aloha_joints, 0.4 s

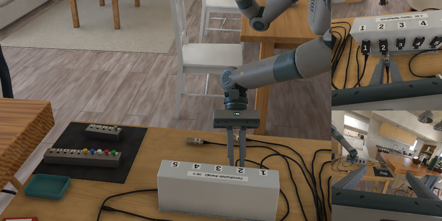R joints 31 27 -3 124 -88 69 -30, 566 -104 377, 32 95 -7, 94 -31 14, 128. L joints 84 86 -117 115 43 -91 -42, 369 712 53, -8 68 -73, 99 12 0, 17. Torso joints 741. Camera 372 1613 761, 18 -85 -50, -98 -19 -3
[1.473, 1.504, -2.043, 1.999, 0.747, -1.593, -0.741, 0.14, 0.544, 0.475, -0.044, 2.157, -1.527, 1.203, -0.524, 1.00, 0.741]

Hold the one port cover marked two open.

[1.509, 1.585, -1.998, 2.055, 0.744, -1.572, -0.877, 0.00, 0.545, 0.475, -0.044, 2.156, -1.528, 1.203, -0.524, 1.00, 0.741]
